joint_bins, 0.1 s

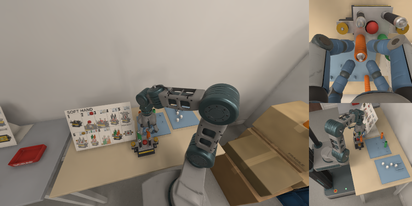R joints 37 -85 -1 117 0 64 0, 399 125 189, 0 0 -100, 68 74 1, 39, tips 0 -29 157, 29 0 157, 0 29 157, -28 0 157. Torso joints 588. Base. Camera 23 149 747, 74 -13 -67, -17 -99 0

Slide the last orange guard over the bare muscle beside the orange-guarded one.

126 132 126 120 128 138 126 81 128 128 129 128 128 128 128 128 128 128 128 128 128 128 128 128
